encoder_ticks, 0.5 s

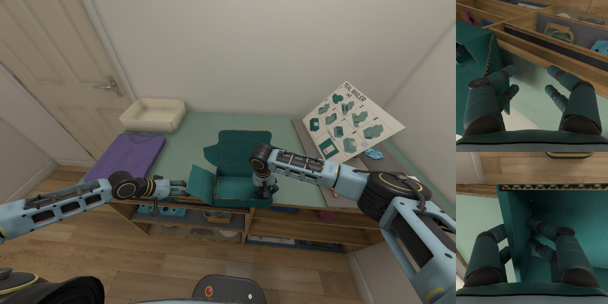R joints 69 25 -92 86 65 -89 -30, 474 -117 26, 2 -21 -98, -6 97 -22, 3, tips 19 -20 130, 19 -1 126, -19 -1 127, -19 -20 130. L joints 19 80 -50 121 77 -33 -47, 415 228 52, 37 -49 -79, -5 84 -54, 46, tips 19 31 131, 19 -31 131, -19 -31 131, -19 31 131. Torso joints 764. Base. Camera 128 10 615, 68 6 -73, 9 -100 0
2837,2328,1004,3023,2792,1034,1711,3,19,-20,130,19,-1,126,-19,-1,127,-19,-20,130,2266,2961,1473,3428,2929,1673,1509,46,19,31,131,19,-31,131,-19,-31,131,-19,31,131,764,0,0,2048

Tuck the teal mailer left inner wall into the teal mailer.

2827,2327,1000,3009,2789,1051,1703,0,19,-6,125,19,-14,119,-19,-17,118,-19,2,121,2278,2840,1506,3350,3243,1695,1282,45,19,31,131,19,-31,132,-19,-30,131,-19,30,131,764,0,0,2048
